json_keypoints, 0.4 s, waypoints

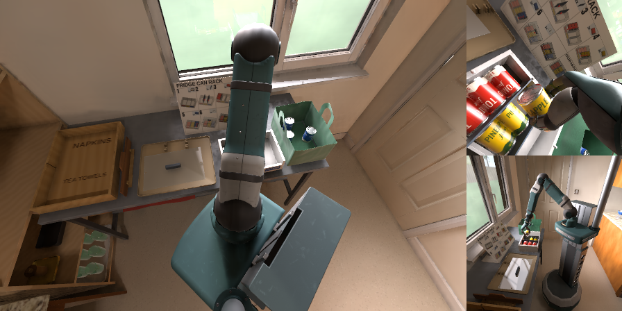R 289 -396 965, -33 4 -94, 75 -60 -29, 47, tips 16 14 124, 22 75 125, 4 76 126. Base. Head -52 58. Camera -18 118 1742, 32 -42 -85, -79 -61 0
{"arm": {"points": [328.1, -401.4, 1078.2, 263.9, -376.3, 974.4, 314.0, -416.4, 955.3], "thumb": [15.5, 13.6, 124.4], "index": [21.7, 75.3, 125.4], "middle": [4.3, 76.1, 125.7]}, "base": [0.0, 0.0, 0.000], "head": [-0.910, 1.014]}

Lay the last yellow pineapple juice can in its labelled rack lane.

{"arm": {"points": [325.3, -405.2, 1058.1, 263.3, -385.3, 954.1, 302.4, -414.9, 937.9], "thumb": [17.6, 46.2, 116.9], "index": [20.7, 55.1, 120.5], "middle": [4.5, 63.7, 122.4]}}
